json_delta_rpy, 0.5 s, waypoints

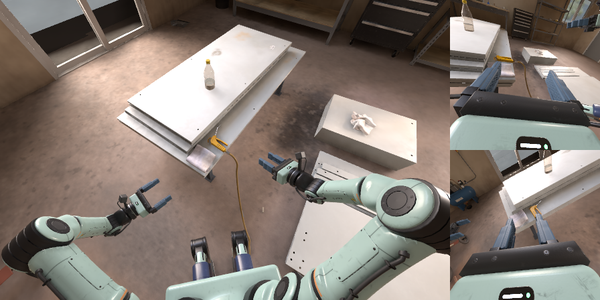R 361 -239 784, 82 47 -34, 44 -88 -15, 44. L 351 212 666, 53 -85 -7, -85 -53 4, 94. Camera 32 -11 1423, 53 -9 -84, -17 -99 0

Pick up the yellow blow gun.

{"right": {"position": {"x": 129.6, "y": 70.4, "z": -56.5}, "rotation": {"roll": -19.2, "pitch": 9.8, "yaw": 3.4}}, "left": {"position": {"x": 0.2, "y": -0.2, "z": 0.0}}}
